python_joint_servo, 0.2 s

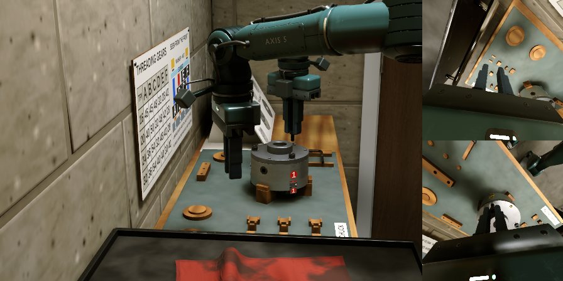R joints 90 23 -87 99 90 -93 -160, 435 -47 149, 0 -1 -100, -83 56 0, 11. L joints 112 44 -118 84 107 -80 55, 527 280 168, 0 0 -100, 36 -93 0, 21. Torso joints 428. Base. Camera 406 1196 505, 16 -94 -30, -99 -16 -3
right.servo_j([1.566, 0.399, -1.522, 1.725, 1.574, -1.626, -2.792])
right.gripper.move(0.011)
left.servo_j([1.955, 0.765, -2.059, 1.461, 1.868, -1.398, 0.966])
left.gripper.move(0.021)
torso.move(0.428)
base.move(0.000, 0.000, 0.000)

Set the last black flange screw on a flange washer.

right.servo_j([1.561, 0.399, -1.526, 1.725, 1.568, -1.621, -2.791])
right.gripper.move(0.000)
